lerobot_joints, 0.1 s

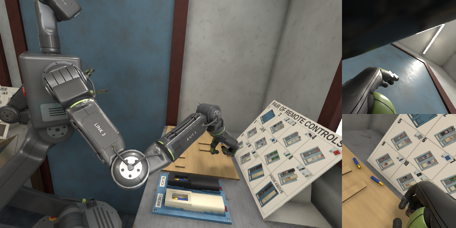R joints 23 51 -1 95 43 -79 30, 519 -455 64, 6 16 -98, 92 -39 -1, 8, tips 18 30 106, 18 64 108, 6 43 74, -10 41 66, -22 39 60. L joints -45 16 -17 139 6 66 -5, 218 147 264, 84 -23 49, 44 -24 -86, 96, tips 15 12 123, 21 -106 124, 4 -106 125, -13 -107 122, -28 -104 102. Torso joints 362. Base. Camera -17 -821 435, 56 76 -33, 81 -57 8
{"right_j1.pos": 22.6, "right_j2.pos": 50.6, "right_j3.pos": -0.7, "right_j4.pos": 95.1, "right_j5.pos": 43.4, "right_j6.pos": -78.8, "right_j7.pos": 30.0, "right_grip.pos": 9, "right_thumb_x.pos": 17.6, "right_thumb_y.pos": 30.2, "right_thumb_z.pos": 105.9, "right_index_x.pos": 17.8, "right_index_y.pos": 63.7, "right_index_z.pos": 107.6, "right_middle_x.pos": 6.4, "right_middle_y.pos": 43.3, "right_middle_z.pos": 74.2, "right_ring_x.pos": -10.2, "right_ring_y.pos": 40.5, "right_ring_z.pos": 65.7, "right_little_x.pos": -21.6, "right_little_y.pos": 38.7, "right_little_z.pos": 59.6, "left_j1.pos": -44.9, "left_j2.pos": 15.6, "left_j3.pos": -17.3, "left_j4.pos": 138.5, "left_j5.pos": 5.9, "left_j6.pos": 65.6, "left_j7.pos": -4.8, "left_grip.pos": 100, "left_thumb_x.pos": 15.0, "left_thumb_y.pos": 12.0, "left_thumb_z.pos": 123.1, "left_index_x.pos": 21.1, "left_index_y.pos": -105.7, "left_index_z.pos": 124.2, "left_middle_x.pos": 4.0, "left_middle_y.pos": -106.2, "left_middle_z.pos": 125.3, "left_ring_x.pos": -12.5, "left_ring_y.pos": -106.9, "left_ring_z.pos": 121.6, "left_little_x.pos": -28.2, "left_little_y.pos": -104.4, "left_little_z.pos": 102.2, "t1.pos": 361.6, "forward.pos": 0.0, "left.pos": 0.0, "turn_left.pos": 0.0}

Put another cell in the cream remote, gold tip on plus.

{"right_j1.pos": 35.8, "right_j2.pos": 43.7, "right_j3.pos": -9.8, "right_j4.pos": 82.6, "right_j5.pos": 35.6, "right_j6.pos": -76.7, "right_j7.pos": 30.8, "right_grip.pos": 9, "right_thumb_x.pos": 17.7, "right_thumb_y.pos": 30.0, "right_thumb_z.pos": 106.0, "right_index_x.pos": 17.8, "right_index_y.pos": 63.7, "right_index_z.pos": 107.6, "right_middle_x.pos": 6.4, "right_middle_y.pos": 43.3, "right_middle_z.pos": 74.3, "right_ring_x.pos": -10.2, "right_ring_y.pos": 40.6, "right_ring_z.pos": 65.8, "right_little_x.pos": -21.3, "right_little_y.pos": 38.7, "right_little_z.pos": 59.6, "left_j1.pos": -44.8, "left_j2.pos": 15.7, "left_j3.pos": -17.3, "left_j4.pos": 138.5, "left_j5.pos": 5.9, "left_j6.pos": 65.6, "left_j7.pos": -4.8, "left_grip.pos": 100, "left_thumb_x.pos": 15.0, "left_thumb_y.pos": 12.0, "left_thumb_z.pos": 123.1, "left_index_x.pos": 21.1, "left_index_y.pos": -105.6, "left_index_z.pos": 124.2, "left_middle_x.pos": 4.0, "left_middle_y.pos": -106.2, "left_middle_z.pos": 125.3, "left_ring_x.pos": -12.6, "left_ring_y.pos": -106.9, "left_ring_z.pos": 121.5, "left_little_x.pos": -28.2, "left_little_y.pos": -104.3, "left_little_z.pos": 102.2, "t1.pos": 361.3, "forward.pos": 0.0, "left.pos": 0.0, "turn_left.pos": 0.0}
